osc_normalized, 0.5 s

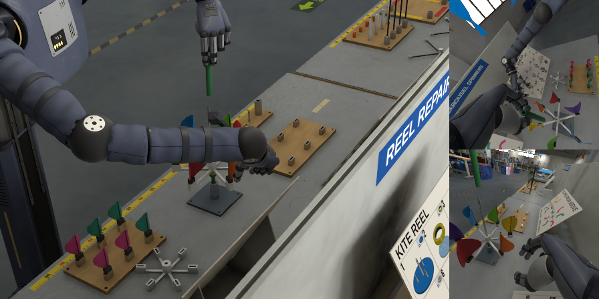R 574 -45 209, -40 15 -90, 34 94 0, 33, tips 15 23 124, 24 70 125, 6 70 125, -10 40 66, -21 39 59. L 439 121 408, 0 0 -100, -48 88 0, 6, tips 15 -37 124, 24 -59 125, 6 -56 125, -10 -42 59, -22 -41 53. Base. Camera 983 -1290 1139, -29 78 -55, 95 31 -5

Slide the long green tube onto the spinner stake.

[0.000, 0.000, 0.000, 0.000, 0.000, 0.000, 0.31, 0.000, 0.000, 0.000, 0.000, 0.000, 0.000, 0.000, 0.000, 0.000, 0.000, 0.000, 0.000, 0.000, 0.000, 0.000, 0.004, -0.156, -0.035, -0.010, -0.001, 0.017, 1.00, -0.003, -0.008, -0.002, 0.000, 0.000, 0.000, 0.000, 0.000, 0.000, 0.002, -0.001, -0.007, -0.002, -0.003, -0.006, 0.000, 0.000, 0.000]
